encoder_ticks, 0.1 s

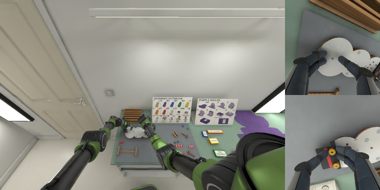R joints -11 21 57 -31 -102 -54, 542 -184 912, 0 2 -100, 42 91 2, 19, tips 0 -19 146, 12 17 147, -12 18 147. L joints -10 45 10 62 -62 66, 628 14 909, 1 -21 -98, 2 -98 21, 28, tips 0 23 145, 12 -22 147, -12 -22 147. Torso joints 838. Base. Camera 116 -18 1849, 72 -16 -68, -21 -98 0
1921,2288,2700,1693,886,1430,19,0,-19,146,12,17,147,-12,18,147,1939,2559,2164,2749,1348,2798,28,0,23,145,12,-22,147,-12,-22,147,838,0,0,2048

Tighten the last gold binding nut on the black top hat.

1900,2189,2843,1592,1123,1044,19,0,-19,146,12,16,146,-12,18,147,1940,2546,2184,2746,1342,2806,32,0,23,145,12,-23,147,-12,-28,148,837,0,0,2048
